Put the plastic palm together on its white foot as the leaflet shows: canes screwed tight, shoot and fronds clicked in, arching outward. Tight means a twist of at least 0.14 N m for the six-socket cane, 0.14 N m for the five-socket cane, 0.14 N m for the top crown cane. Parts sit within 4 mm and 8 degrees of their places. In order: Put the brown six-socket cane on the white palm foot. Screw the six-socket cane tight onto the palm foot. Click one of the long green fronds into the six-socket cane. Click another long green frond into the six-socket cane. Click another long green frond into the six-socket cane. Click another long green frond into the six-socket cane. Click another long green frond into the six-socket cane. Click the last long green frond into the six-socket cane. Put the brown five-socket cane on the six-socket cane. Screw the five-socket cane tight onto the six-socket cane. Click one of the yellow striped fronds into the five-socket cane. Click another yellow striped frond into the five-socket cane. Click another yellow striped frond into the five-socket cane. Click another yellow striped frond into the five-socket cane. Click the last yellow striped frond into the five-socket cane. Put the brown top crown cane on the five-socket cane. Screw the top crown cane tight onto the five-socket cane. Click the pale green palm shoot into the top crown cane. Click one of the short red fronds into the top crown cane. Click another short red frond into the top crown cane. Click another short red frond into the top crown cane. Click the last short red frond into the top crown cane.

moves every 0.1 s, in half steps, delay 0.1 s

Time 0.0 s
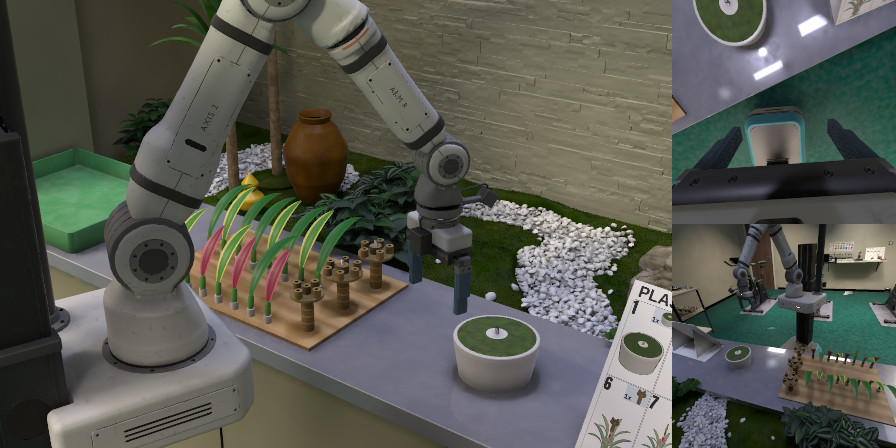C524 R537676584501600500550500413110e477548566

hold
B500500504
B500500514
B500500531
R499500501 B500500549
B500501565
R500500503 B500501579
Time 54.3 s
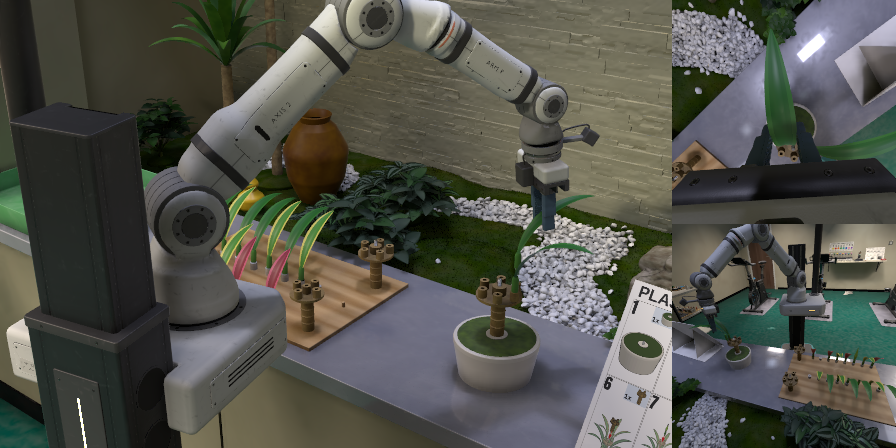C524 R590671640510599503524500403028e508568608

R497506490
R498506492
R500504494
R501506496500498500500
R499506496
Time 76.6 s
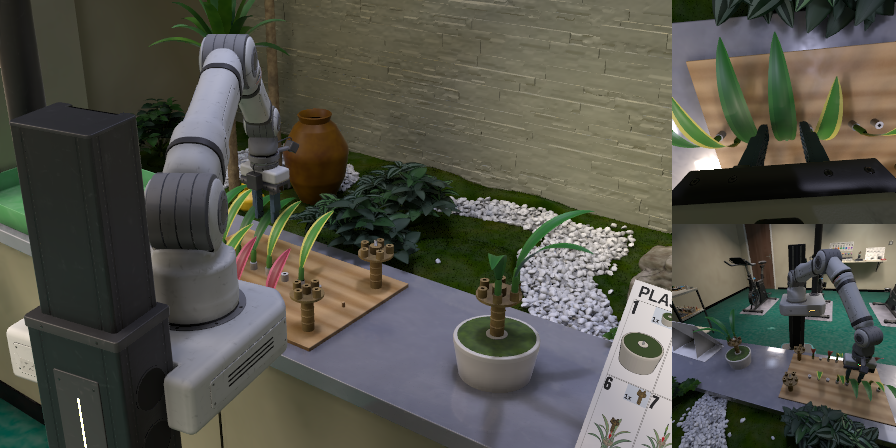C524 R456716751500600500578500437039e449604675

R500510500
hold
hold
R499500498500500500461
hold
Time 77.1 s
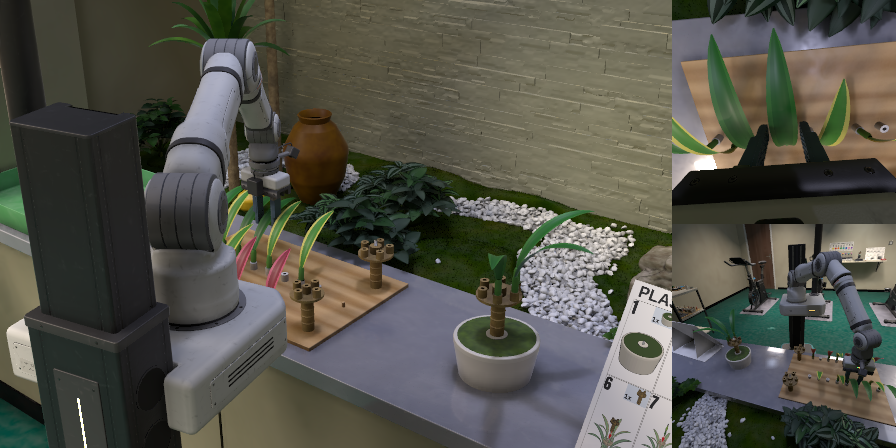C524 R456719751500600500578500437039e449606676

hold
R500498500
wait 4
R500496500
hold
hold
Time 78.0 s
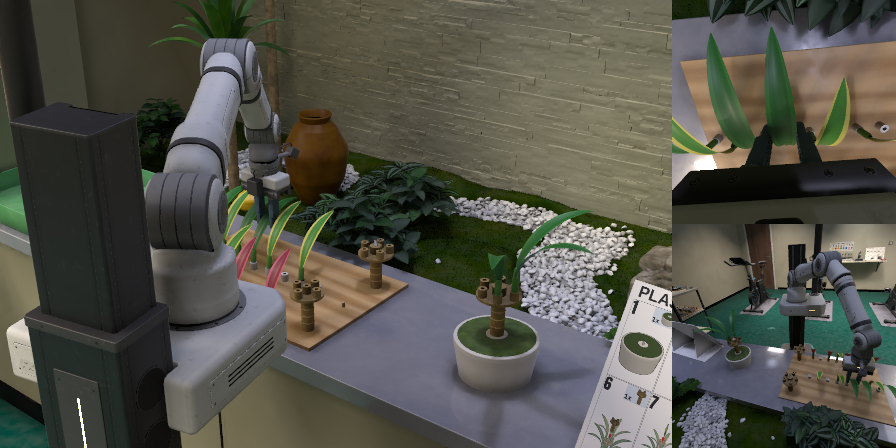C524 R456719751500600500577500437028e449606676

hold
hold
R500482500
R500458500
R501424498
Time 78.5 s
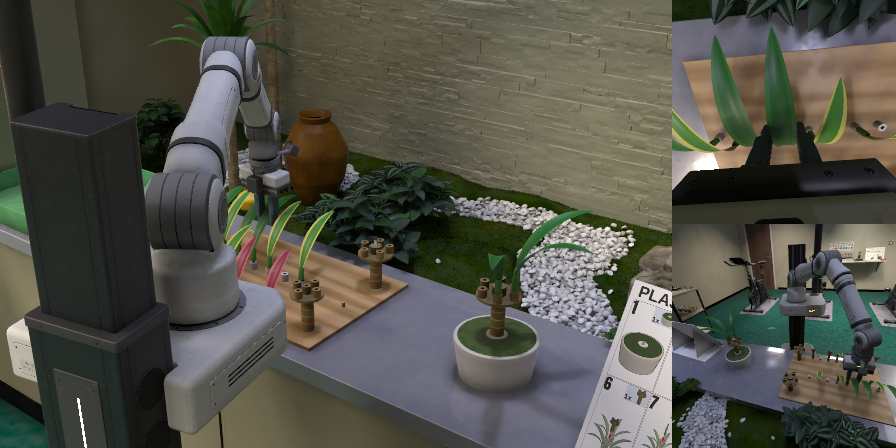C524 R456716751500600500578500437028e449605675

R509402494500498500500
R527392478500496500500
R551400458500494500500
R574414437500492500500
R588428425499490498500
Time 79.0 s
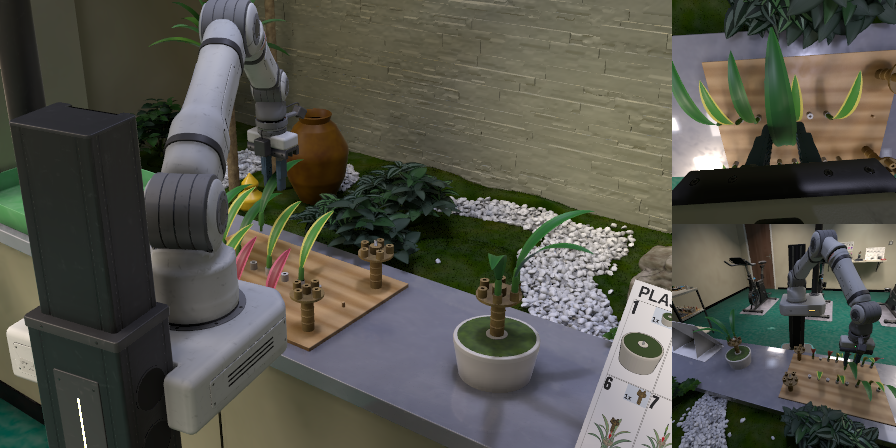C524 R464691745500600501580501440028e451587667

R598442416501490498500
R603454413501490498500
R607462412501490498500
R607468412501488498500
R606474410502488499500
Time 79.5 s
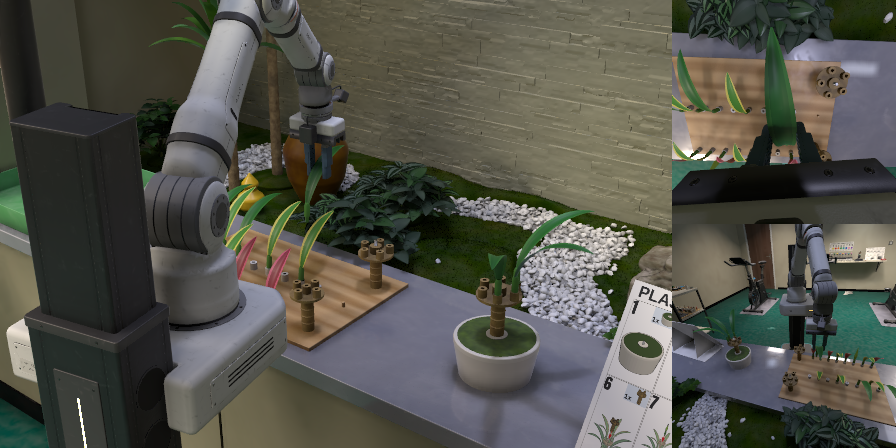C524 R490678723502600504585500447028e462568650

R606478410502488499500
R608482409501488498500
R608484409501488498500
R608486409501488498500
R608490409501488498500
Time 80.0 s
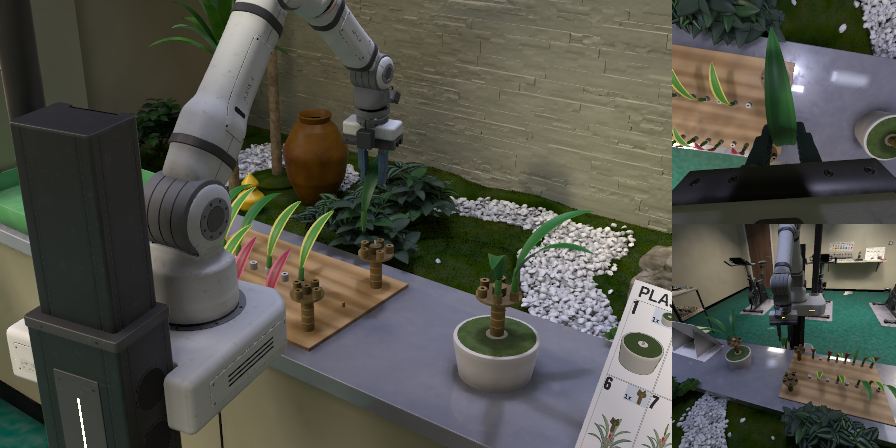C524 R518673698502600506590501457028e474559635

R609490411501488498500
R608492409501488498500
R608494409502490499500
R606498410502490499500
R605498412501492498500
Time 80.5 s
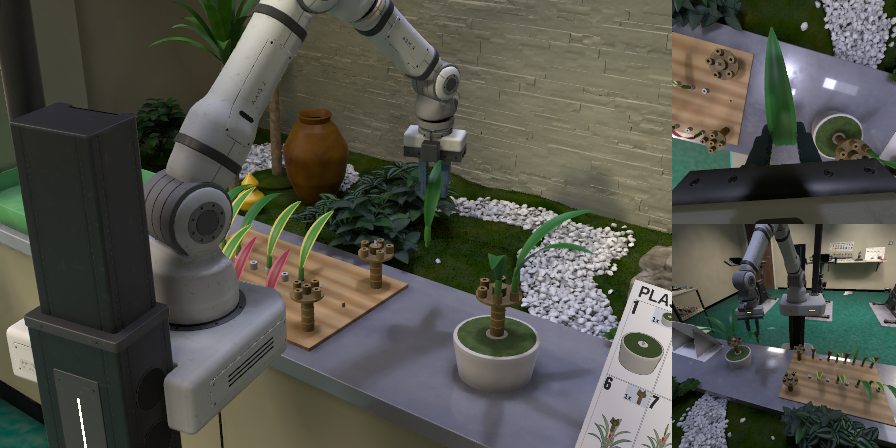C524 R547671674502600509594501467028e487558622

R600498416501492498500
R586498427501494498500
R570502442502496499500
R549502460500496500500
R532500473
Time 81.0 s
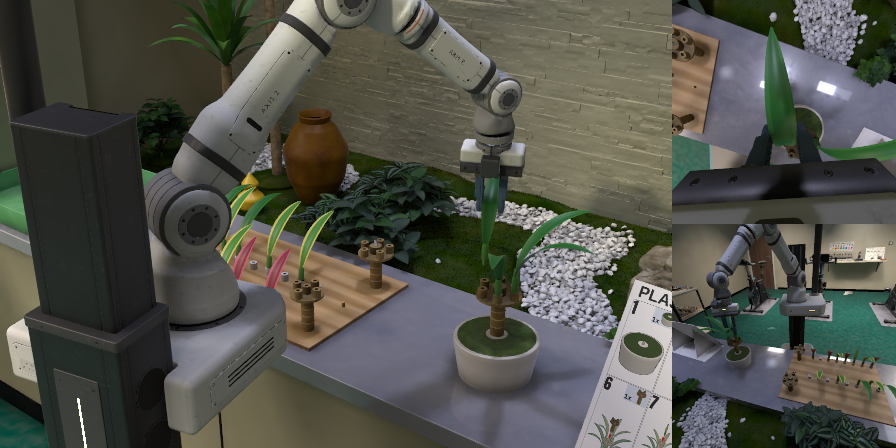C524 R570671655502599511596501473028e499562613

R515500486
hold
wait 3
R500500500
R503502497
R507504496502500499500
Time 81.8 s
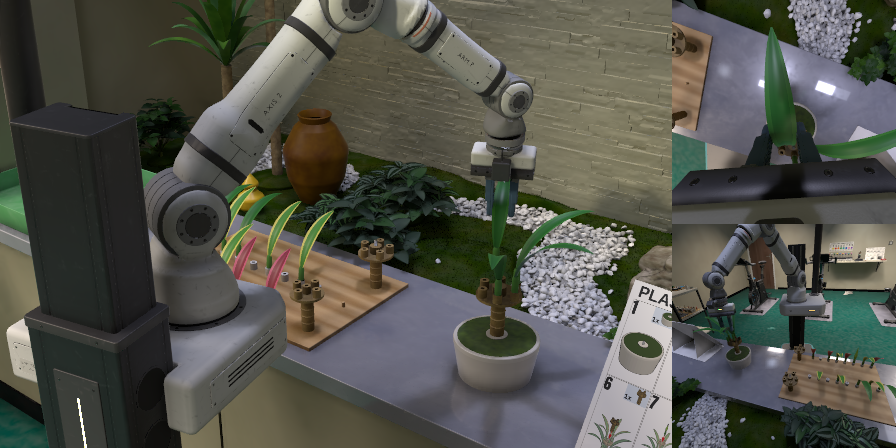C524 R572671653502599510596500473028e501563612

R509504494
R509504494
R507506494
R505506497
R503506497
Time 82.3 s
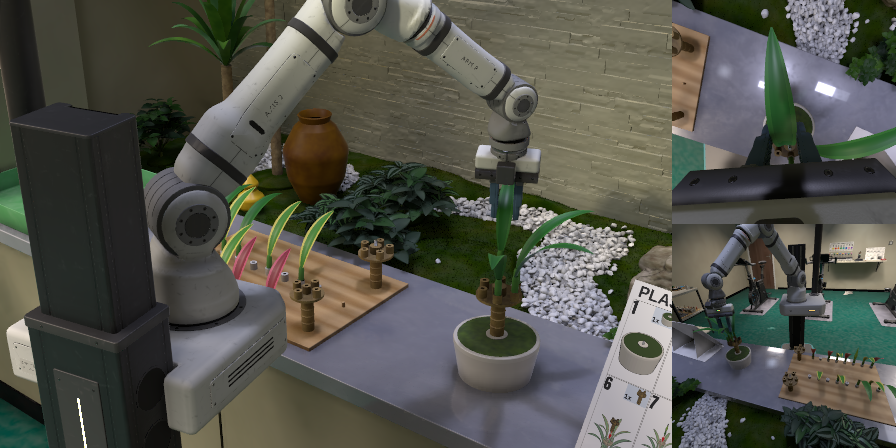C524 R574672652503599511596500473028e503564611

R501506498
R501508498
R500510500
R500510500
R500510500
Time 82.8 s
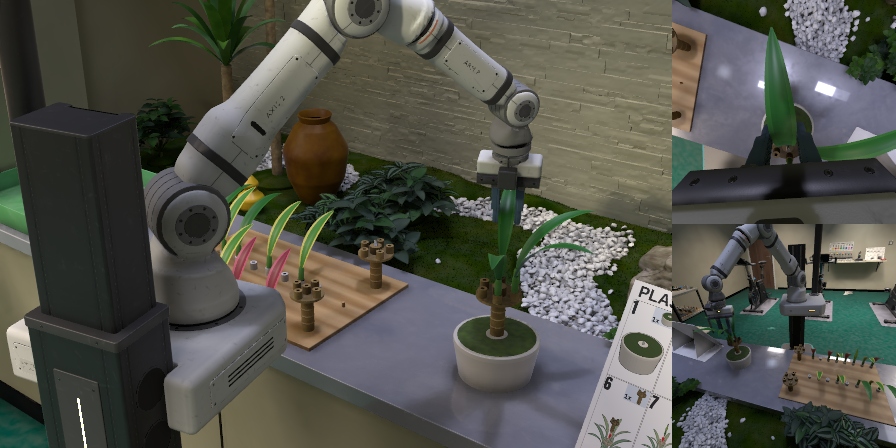C524 R575674651503599511596500473028e504565611

R500510500
R500512500
R498512501
R498512501
R500512500
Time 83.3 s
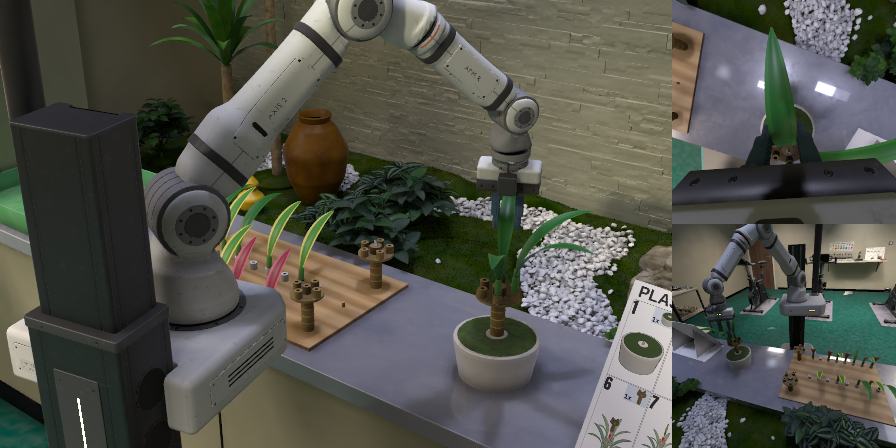C524 R575677651503599511596500473028e505566612

R500512500
R500518500
R499522498
R499526498
R497530497
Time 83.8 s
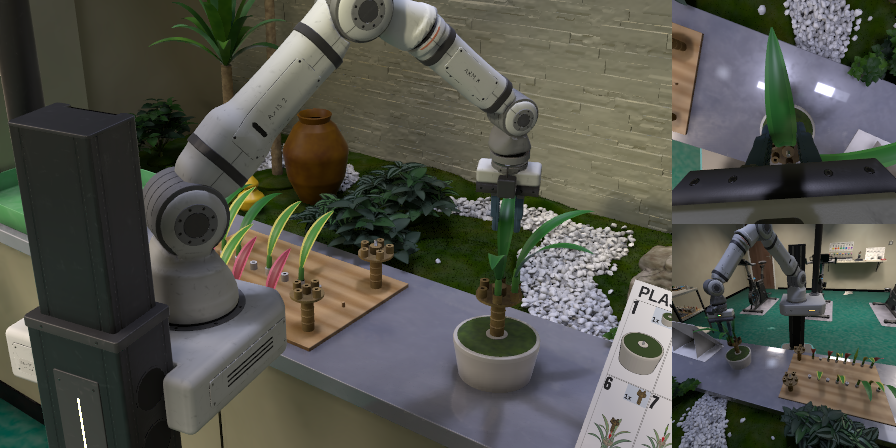C524 R575678651503599511596500473028e505567612

R502502499500500500500
R499502498
hold
hold
R500502500
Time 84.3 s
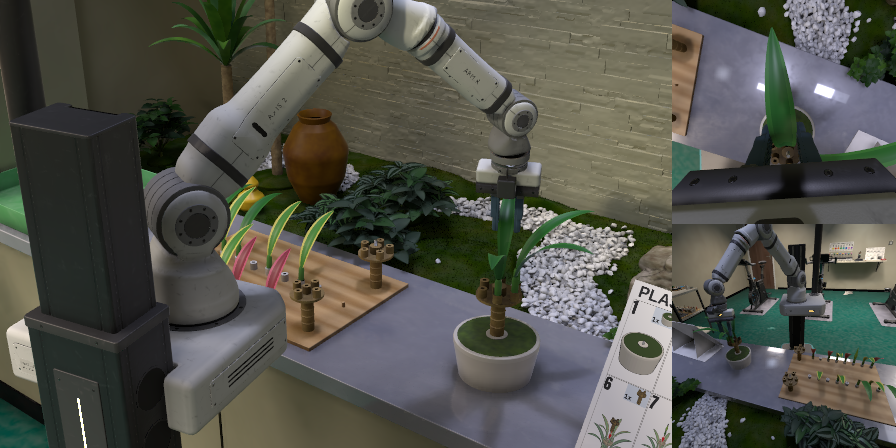C524 R575678651504599512596500473028e505566612

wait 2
R498498499
R498494499
R498492499
R500492500499500502500
hold
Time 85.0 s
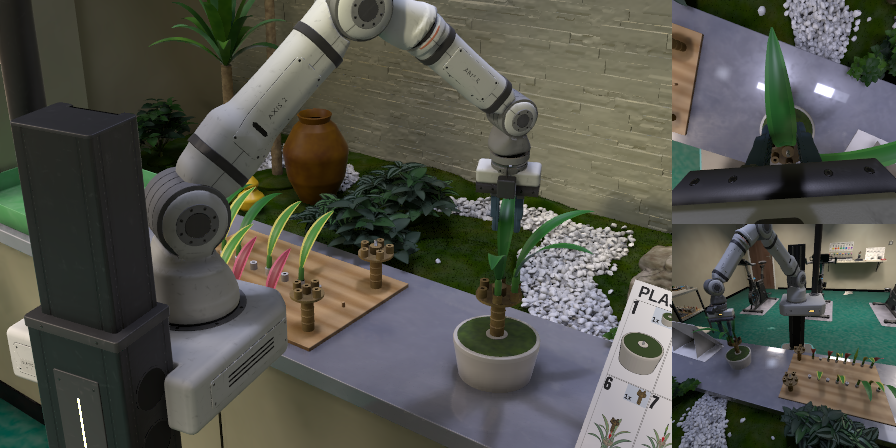C524 R575678651504599512596500473028e504566611

hold
R498496501
R498500501
hold
hold
R498500501500500500518
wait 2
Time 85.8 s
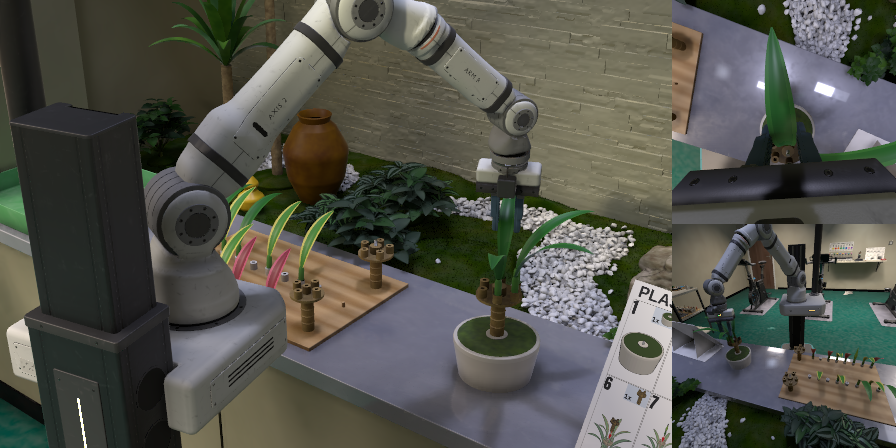C524 R575678651503599511596500473028e505566612

hold
hold
hold
hold
hold
R501490498
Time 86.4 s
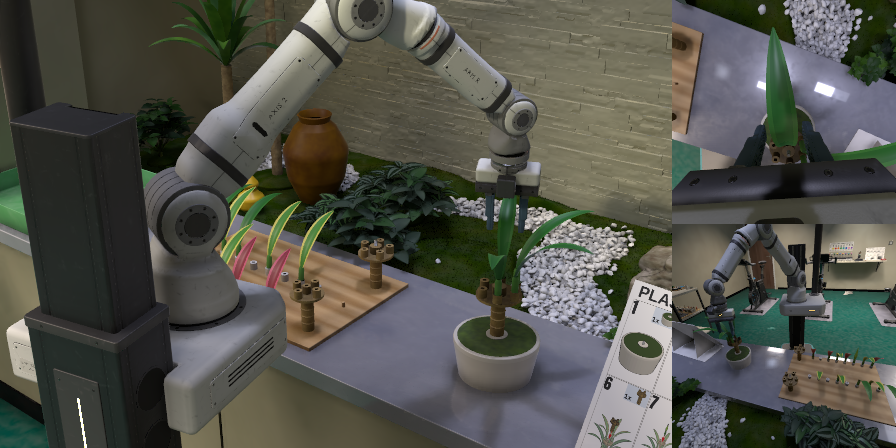C524 R575678651503599511596500473046e505566612

R501474498
R500452500
R500434500
R492438508
R476460519
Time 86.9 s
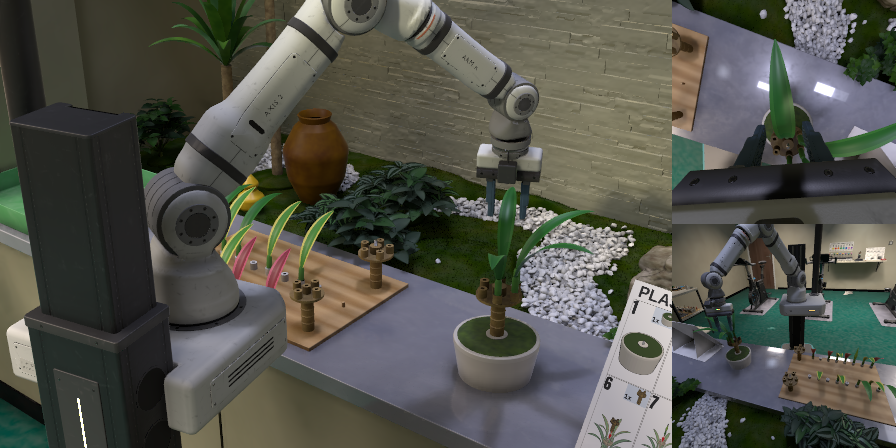C524 R575669651503599511596500473046e502563610

R451484540498502501493
R427502561498506501500
R410514575499506502500
R402520582499508502500
R400524584498508501500
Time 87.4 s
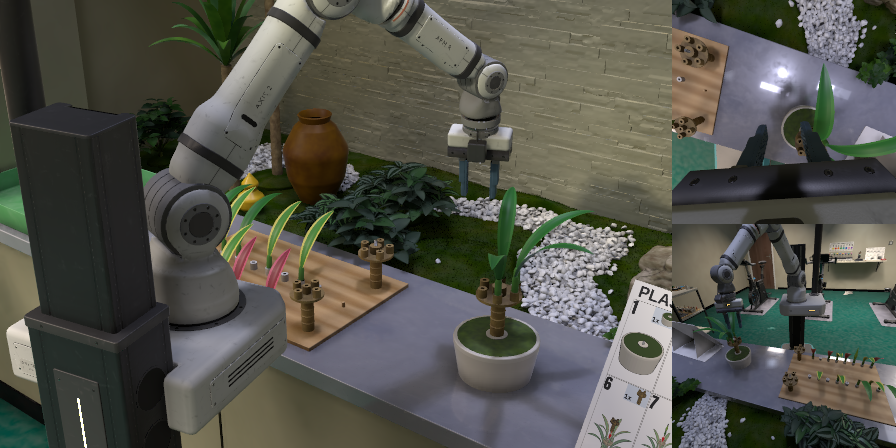C524 R561665663503599510596500471039e493558615

R398526585498510501500
R398526585498510501500
R398526583499510502500
R398528583499510502500
R398530585499510502500
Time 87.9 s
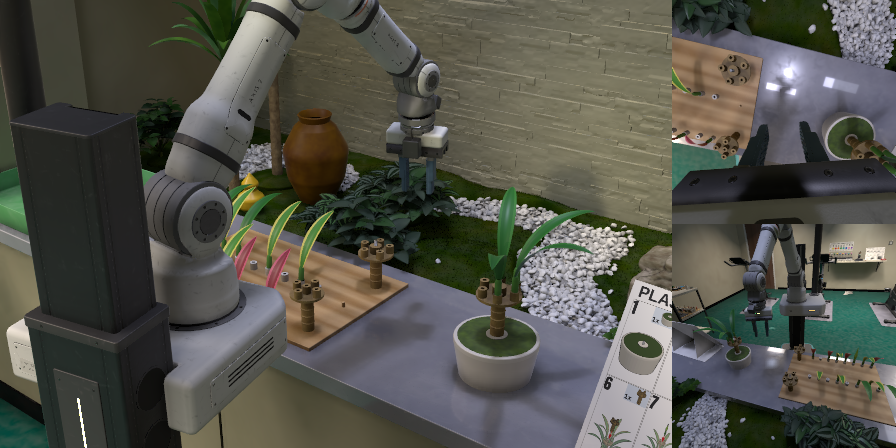C524 R534672686503600507593500462039e482558627

R400530584499510502500
R400528584498512501500
R400528582496512501500
R398530585499510502500
R400532584499510502500
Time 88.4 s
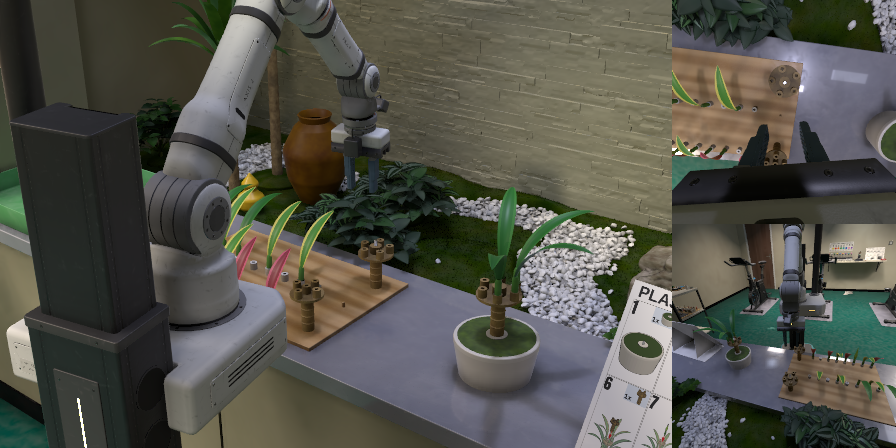C524 R507680708503600504588499453039e472563641

R400530582499512502500
R400530584499510502500
R400530584499510502500
R400532584499510502500
R398532583499510502500
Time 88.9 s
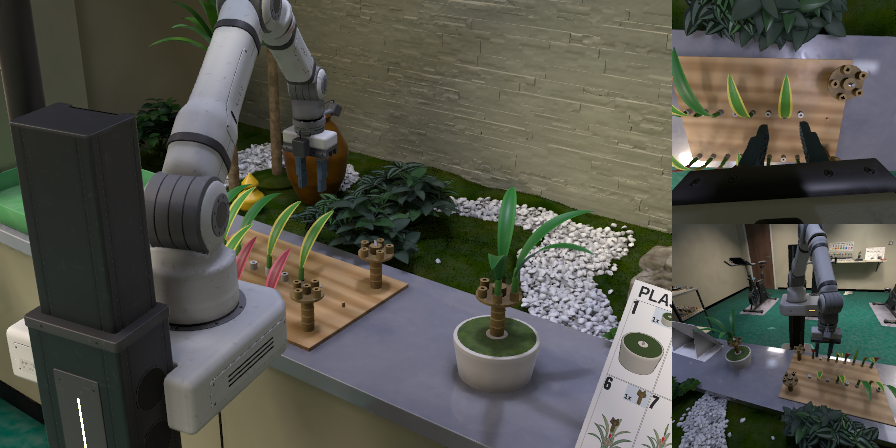C524 R481688730502600502583500444039e460574657

R402532582499508502500
R405530579500506500500
R415526570500506500500
R429522558501506502500
R450516544
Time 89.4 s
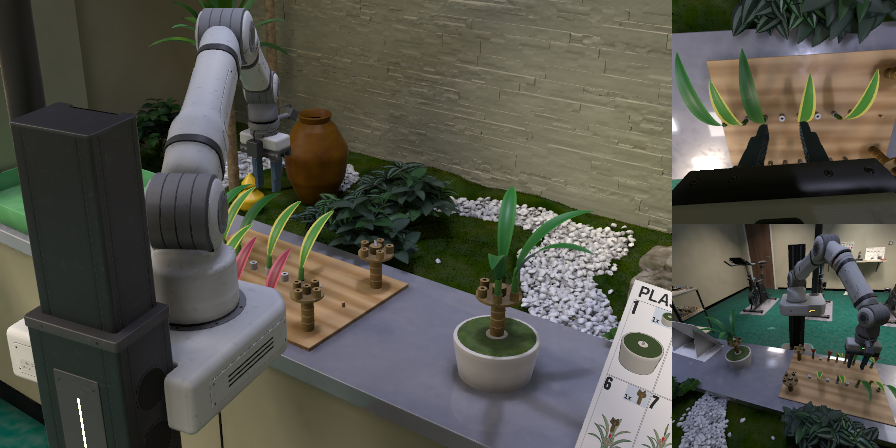C524 R455696751501600500579499438039e448592670

R466512530
R480506518
hold
hold
R500498500500502500500
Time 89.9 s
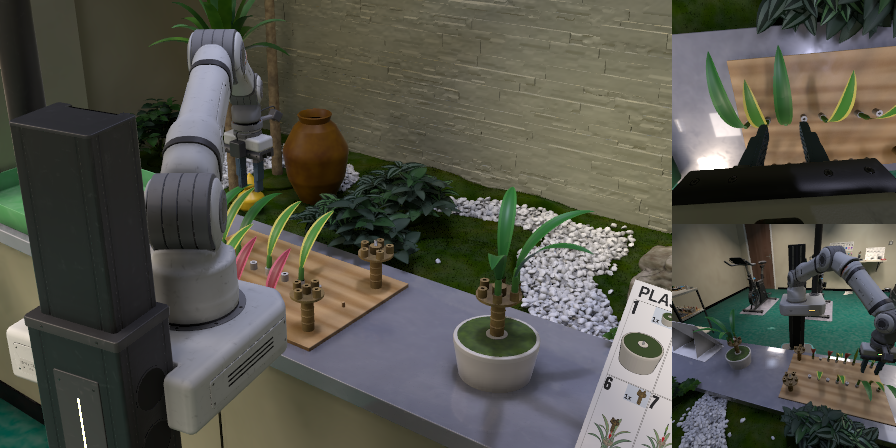C524 R447699759500600500578500437039e443601674

hold
R500500500500500500500
hold
R499502498
R499510498
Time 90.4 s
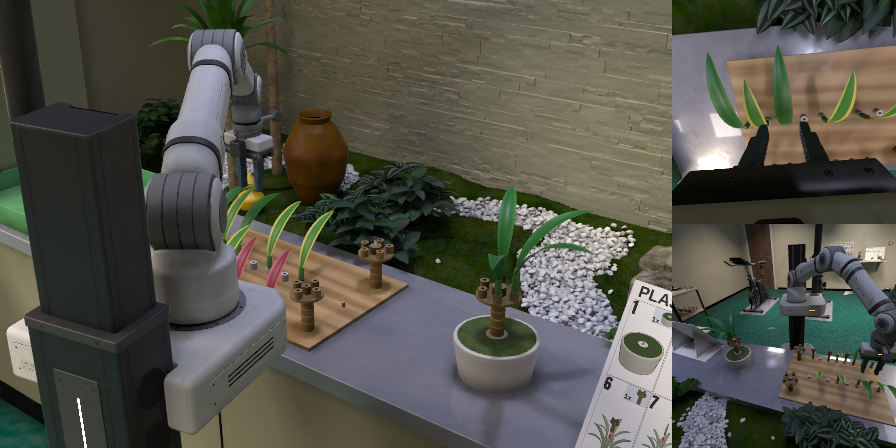C524 R447699759500600500578500437039e443601674

R499524498
R500544500
R500556500
R500558500
R500552500
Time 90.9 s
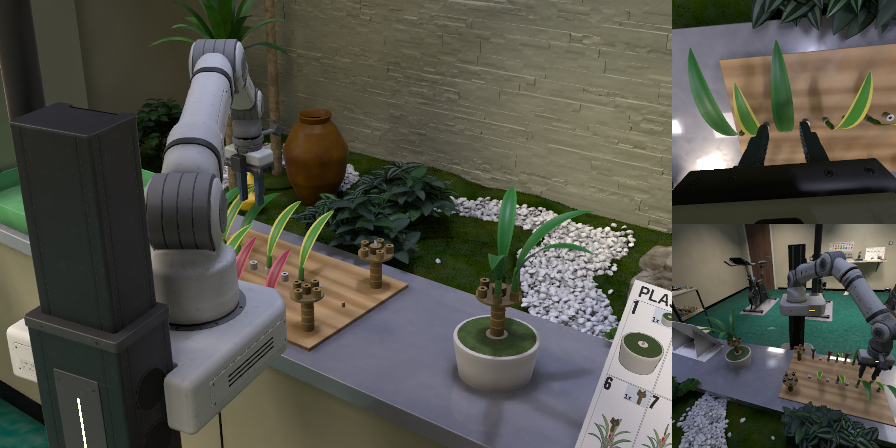C524 R447709758500600500578500437039e443606676

R499542498
R499532498
R500522500
R501514502
R500506500
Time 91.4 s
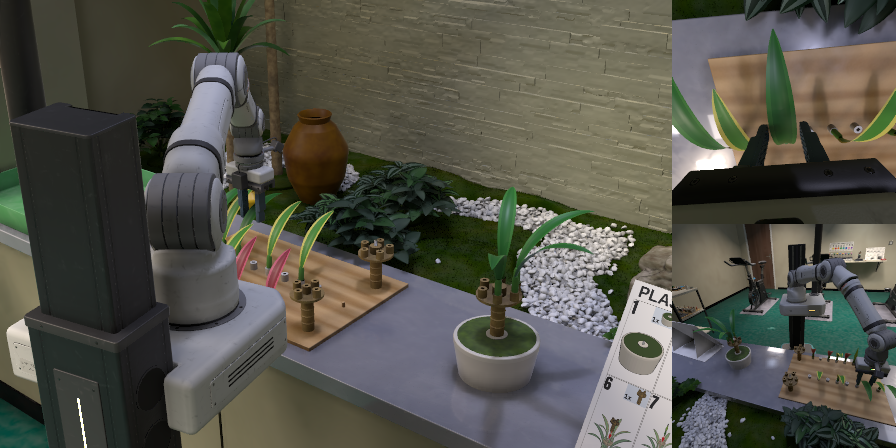C524 R447718758500600500578500437039e444613678

hold
hold
R500500500500500500461
hold
hold
hold
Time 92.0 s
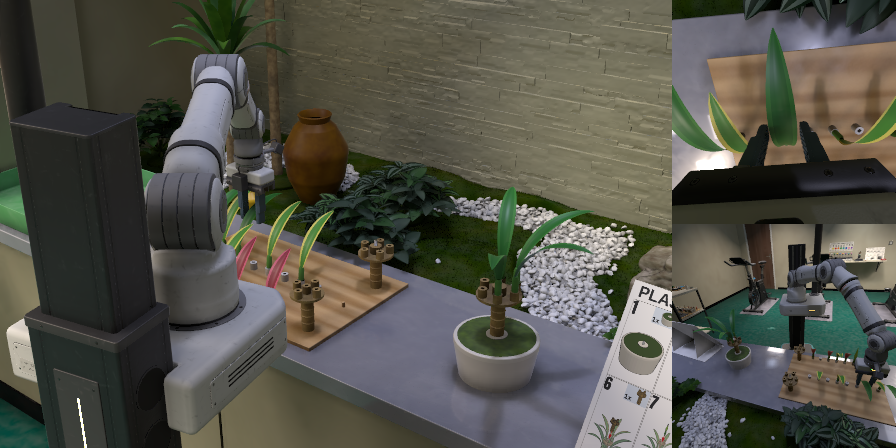C524 R447719758500600500578500437038e444613678

hold
hold
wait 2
R500480500
R501458498500498500500
R506426492500492500500
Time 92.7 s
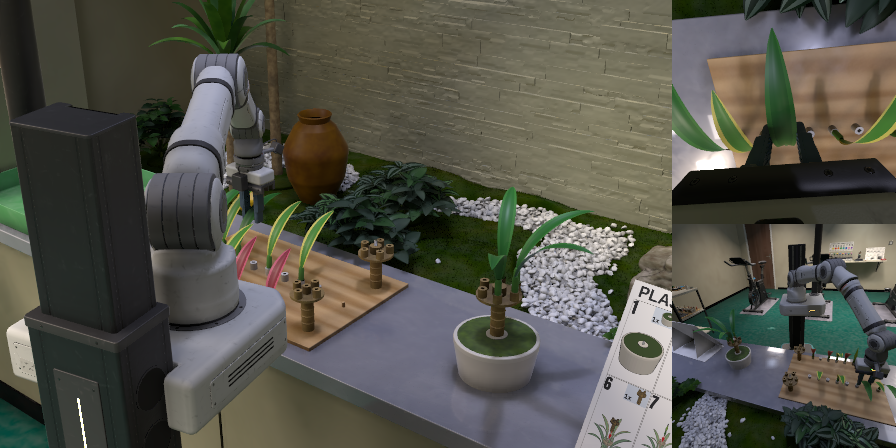C524 R447718759500600500577500437028e444612678

R515408479500482500500
R536402455500470500500
R556410429500462500500
R570424411502456499500
R577438401502450499500
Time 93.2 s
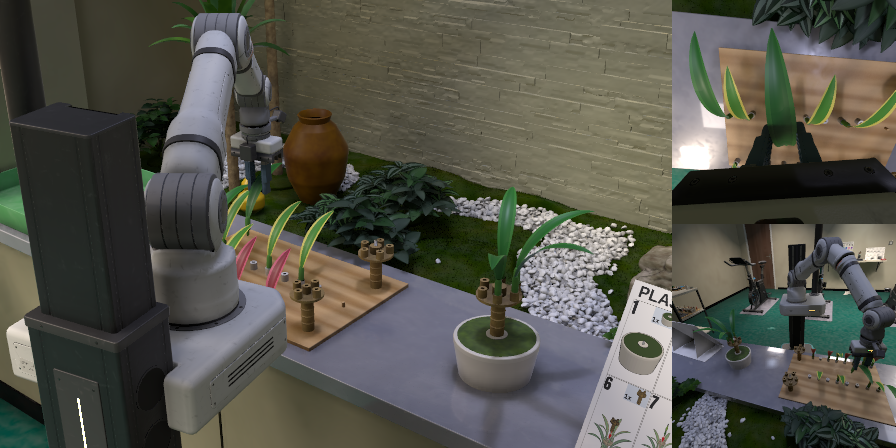C524 R454696750500600501589500454028e447590669

R580450396499446498500
R581458394499444498500
R583466393502442499500
R585470391502440501500
R585474391500438500500
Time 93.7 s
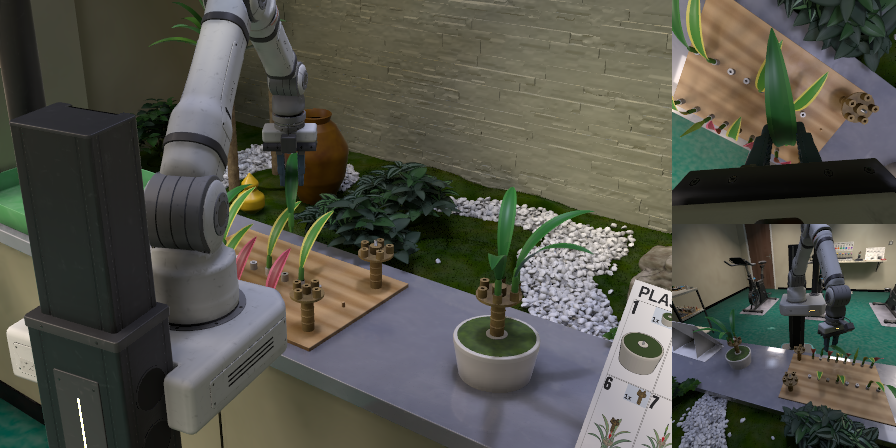C524 R475683723500600504600500501028e457566650

R583476393500436500500
R583480393502436499500
R583482393502436501500
R583484391501436502500
R585484391501434502500
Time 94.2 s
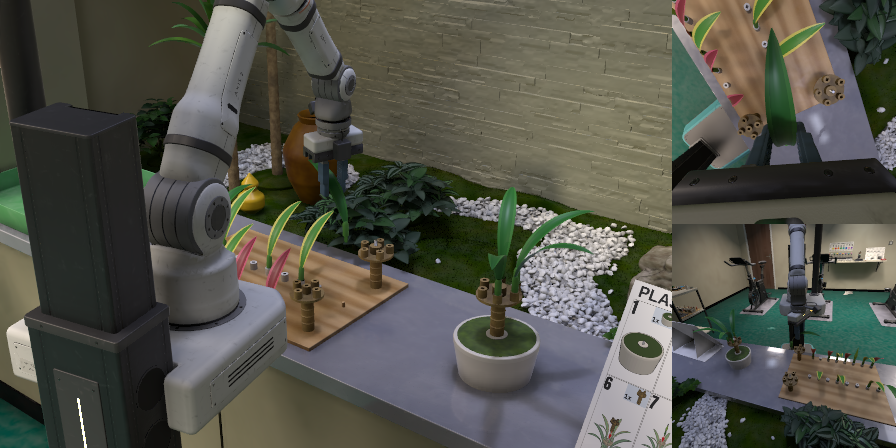C524 R497677694497600505584500555028e467554632

R585486391501436502500
R585490391501438502500
R585492391501440502500
R584492389501440502500
R586492388501444502500
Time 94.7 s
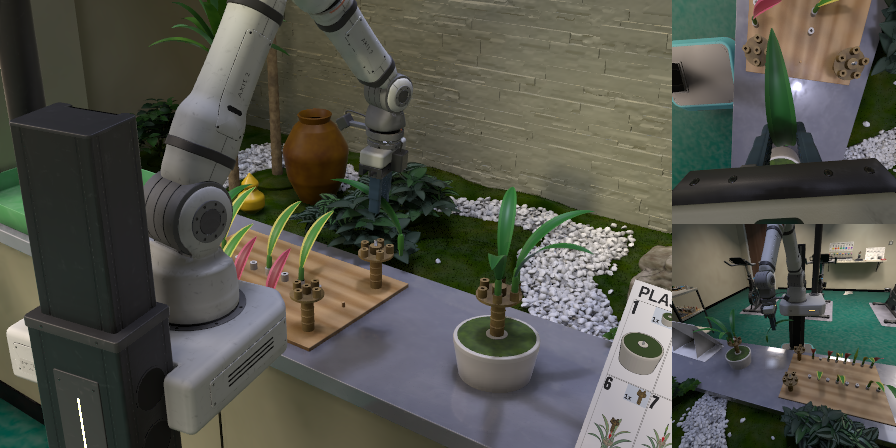C524 R519674666492600504540500592028e476550617

R586494388500446500500
R587496392500450500500
R582496397498456501500
R571498411498466501500
R557500427498474501500
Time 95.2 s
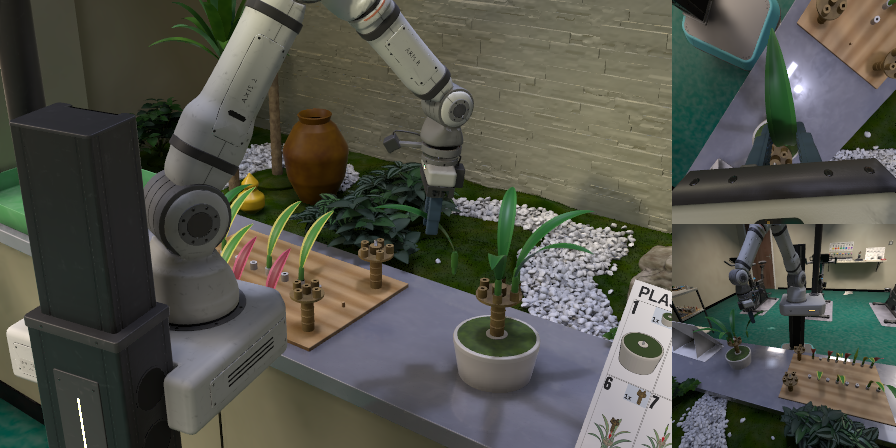C524 R541672637490600500495499600028e486551605

R540500448500482500500
R529500468500488500500
R514500484
hold
hold
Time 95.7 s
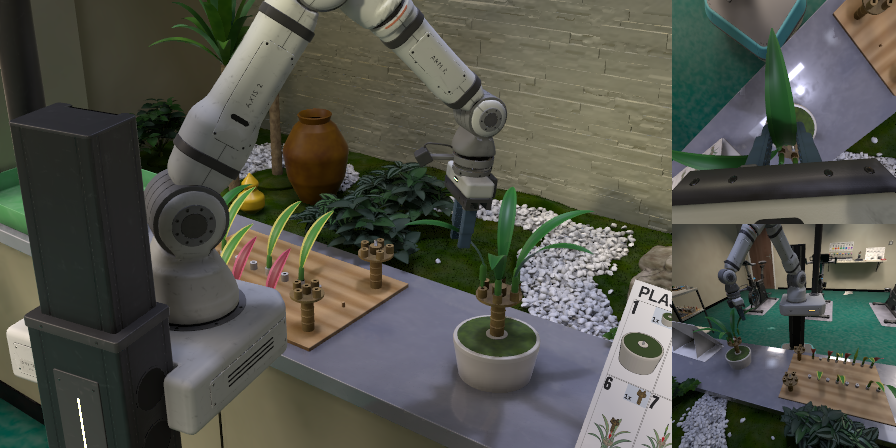C524 R550672624490599499479499598028e491552600

hold
R501500502
R502502506
R501504510500498500500
R501504510
R501504510
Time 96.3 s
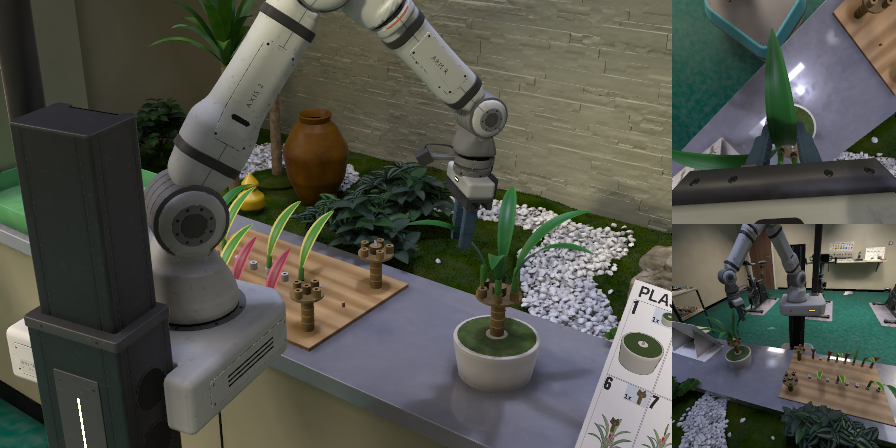C524 R551673625490599498479499598028e492553601

R502504508
R502504506500498500500
R501504504
R499504502
R498508501
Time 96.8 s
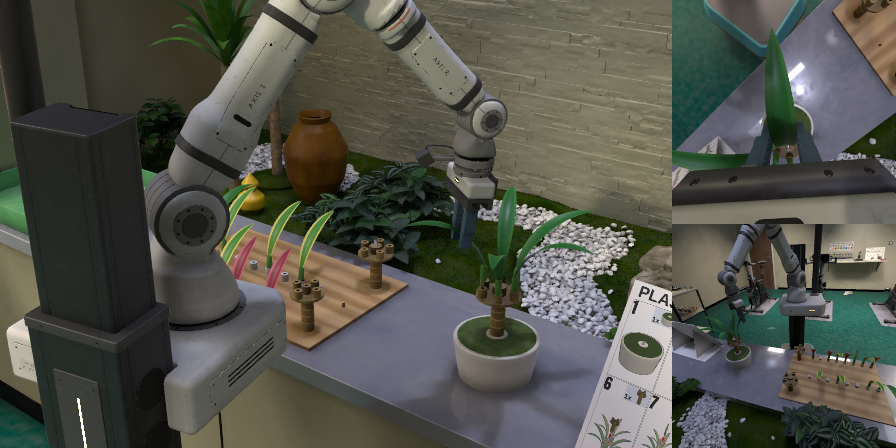C524 R551674627490599498478499597028e493554602

R500510500
R500512500
R500512500
R500512500
R500510500
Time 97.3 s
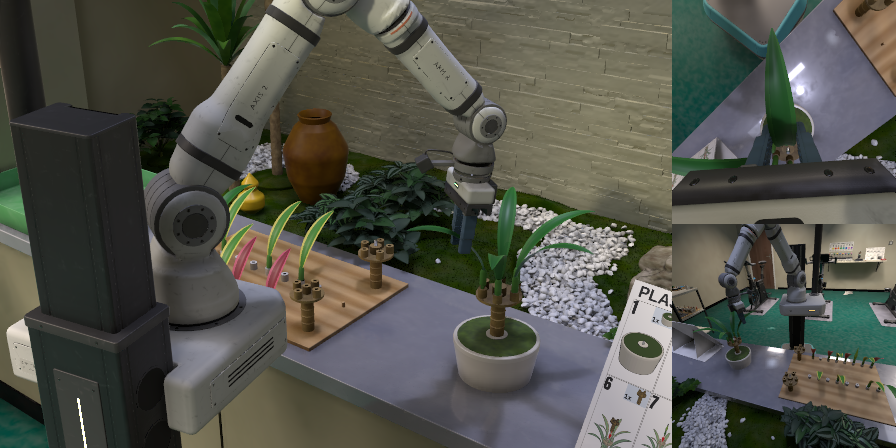C524 R551676627490599498478500598028e494555603

R500510500
R500512500
R500514500
R500518500
R500524500
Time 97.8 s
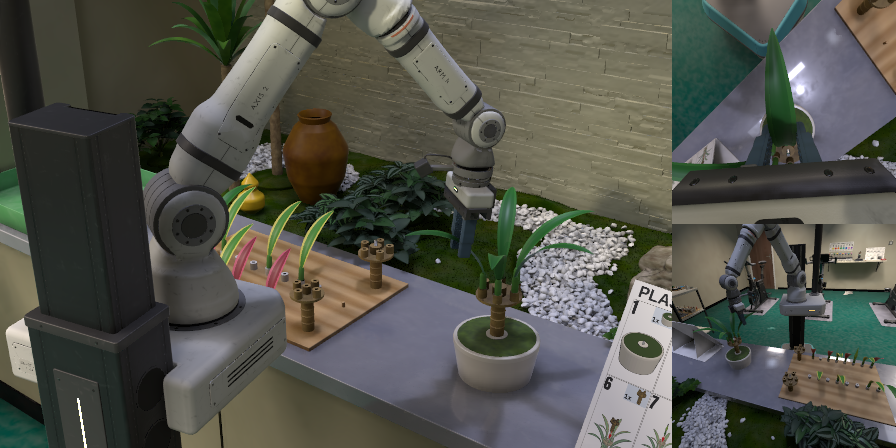C524 R551678627490599498478500597028e495555603

R502526501
R502502501
hold
hold
hold
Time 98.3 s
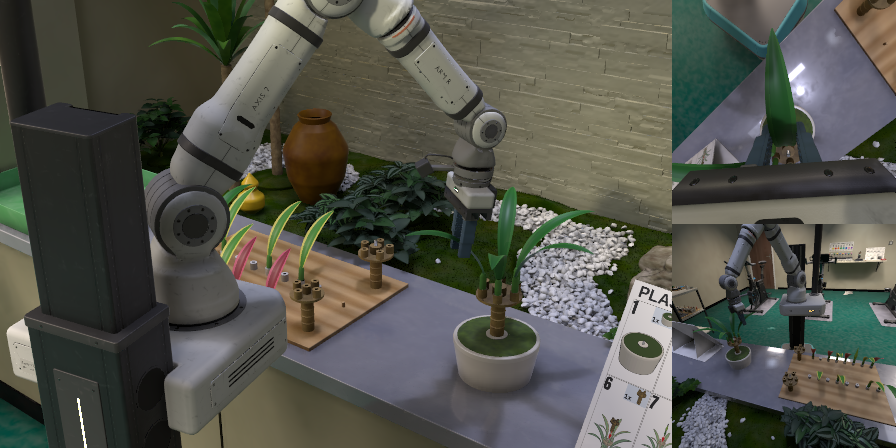C524 R551678627489599498478500597028e495555603

hold
hold
R502496501
R502492501
hold
R500492500
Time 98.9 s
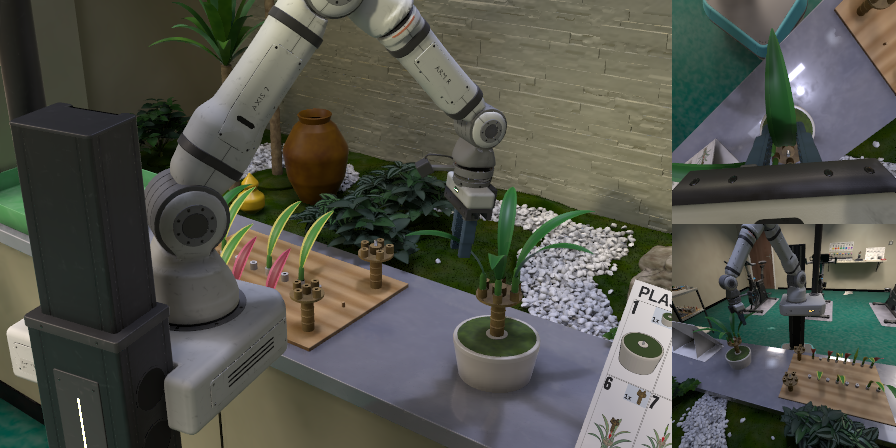C524 R551678627489599498478500597028e495555603

hold
hold
R500498500
R500502500
hold
hold
R500502500500500500518
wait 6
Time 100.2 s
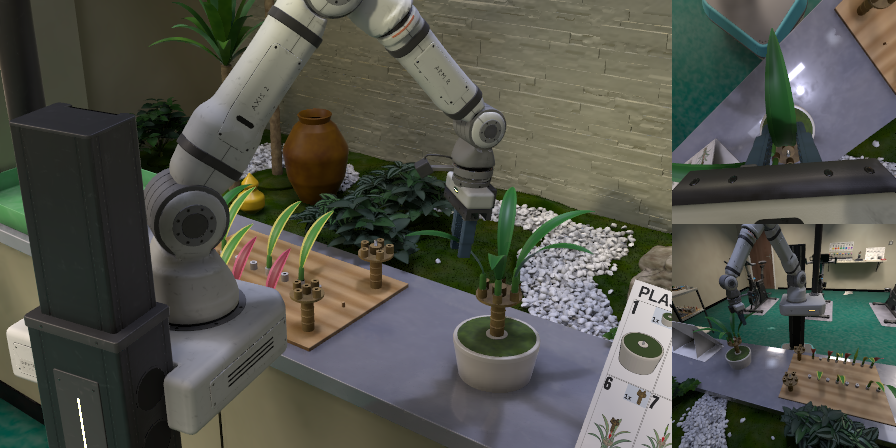C524 R551678627490599498478500597028e495555603

R500502500
hold
hold
R500490500
R500472500
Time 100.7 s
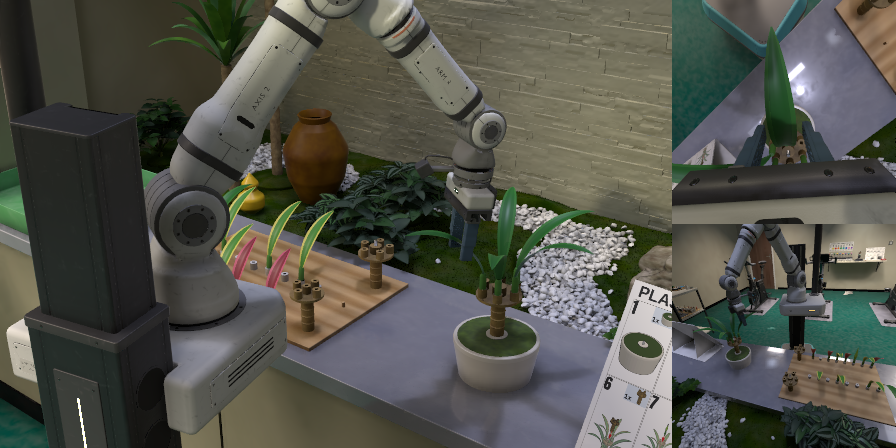C524 R551678627490599498478500597046e495556603

R500450500
R500430500
R490432511500504500493
R473450532500512500500
R452476560500522500500
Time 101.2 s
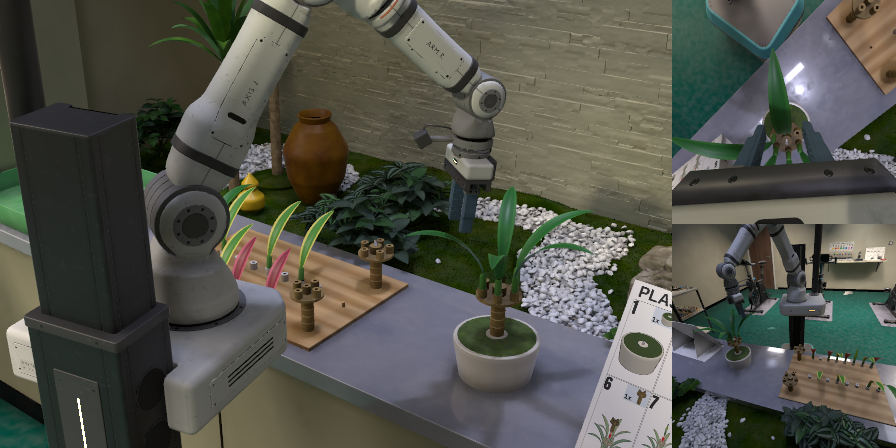C524 R550664629490599498480500598044e488551601

R429496585500530500500
R415508599500536500500
R410514605500542500500
R410518607500548500500
R410522607500550500500
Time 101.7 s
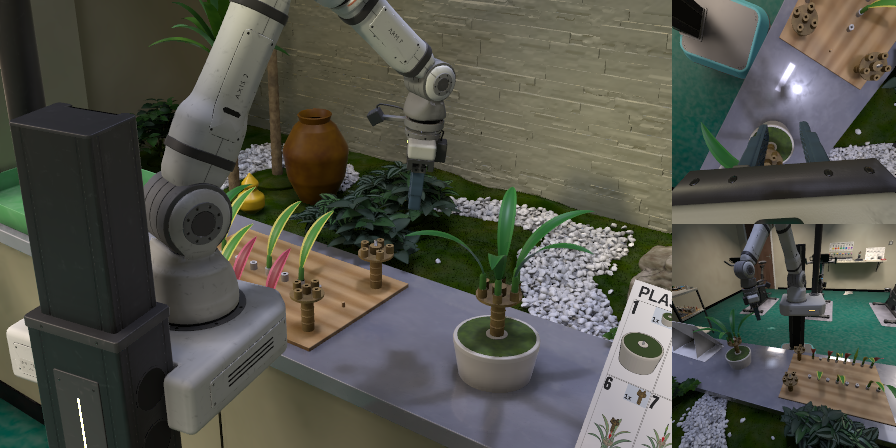C524 R530664653490600501511500599039e479548608

R410524607501552502500
R412524606501554502500
R412526606502558499500
R412528606502560499500
R412528606502560499500
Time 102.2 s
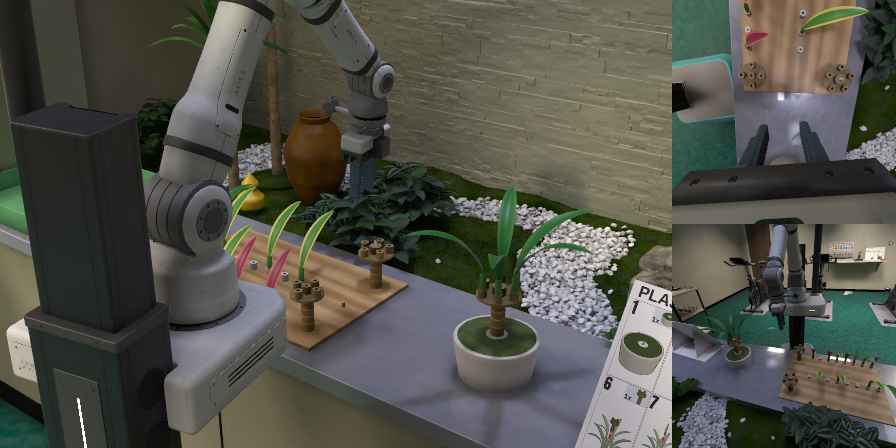C524 R506671681492600506557500582039e471550621

R415528607500560500500
R414530606500560500500
R414530606502560499500
R414530606502560501500
R414532606502560501500
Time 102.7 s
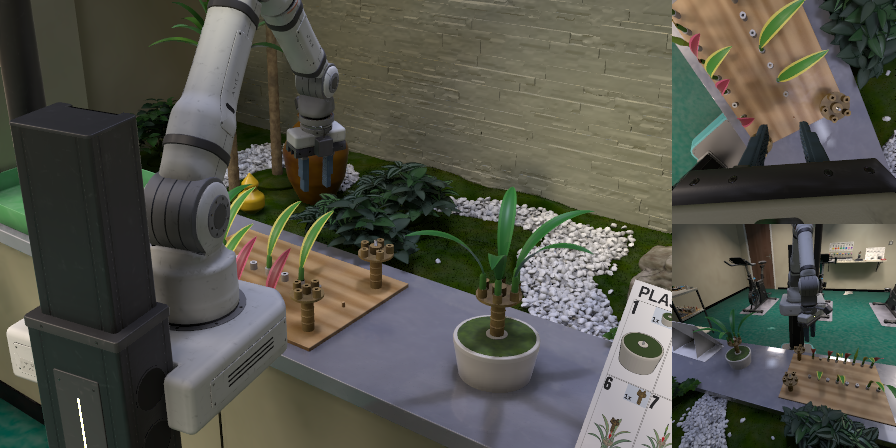C524 R483678708497600509592500540039e462556637

R414534606502560499500
R414532606502558499500
R414532606502556499500
R414534606500556500500
R414534606500554500500
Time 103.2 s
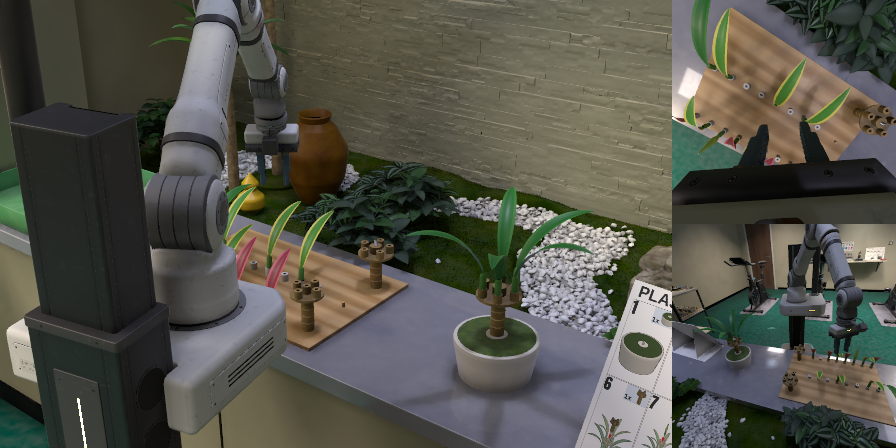C524 R461687736502600510599499488039e451570655

R414534606502550499500
R416532603502546499500
R417534601502542499500
R425532592502536501500
R438526577502528501500
